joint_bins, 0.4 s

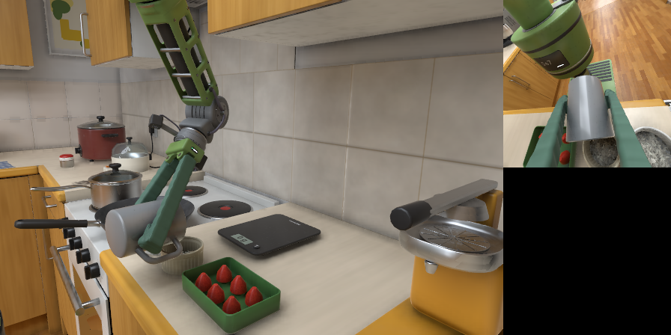R joints -27 54 90 2 82 23, 411 191 91, -65 -29 -70, -14 95 -26, 96. Torso joints 152. Camera 227 -391 351, 60 77 -21, 79 -61 1

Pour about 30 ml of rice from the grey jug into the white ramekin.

131 143 105 131 159 122 158 128
